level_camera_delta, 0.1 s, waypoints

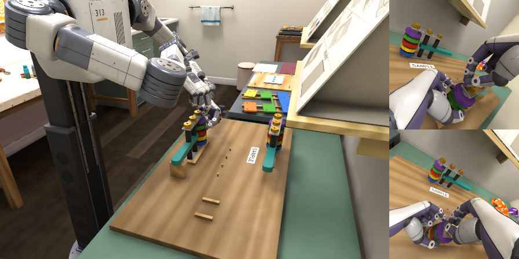R 14 406 919, 0 100 0, 77 0 -63, 1, tips 30 44 120, 23 57 124, 6 62 124, -10 41 61, -21 40 55. L 19 464 924, -54 34 -77, -82 0 58, 33, tips 14 -12 125, 15 -75 125, 6 -45 63, -10 -43 56, -22 -42 51. Base. Camera 567, 0 46 89, 100 1 0

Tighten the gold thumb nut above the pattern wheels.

R500500500500499500533t482475505i501512502m500507501r500500504l500500504 L500499499500500500487t501483498i501510498m500500500r500500500l501501501 B500500500
